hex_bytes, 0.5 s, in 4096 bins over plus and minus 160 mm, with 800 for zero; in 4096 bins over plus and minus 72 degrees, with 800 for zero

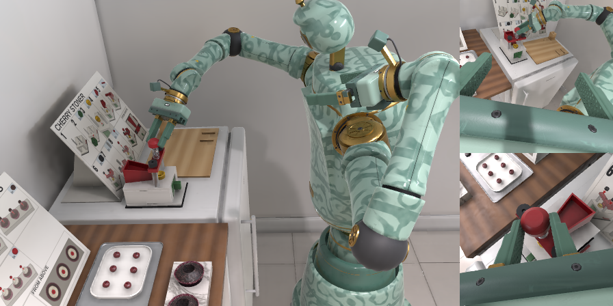R -255 641 1126, -43 64 -64, -83 -1 55, 34. L 175 376 830, -69 33 65, 68 -1 73, 110. Base. Camera 831, -4 53 85, 100 7 0

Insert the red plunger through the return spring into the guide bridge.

7F88027F97FD8038047DA800800800800800800000800800800
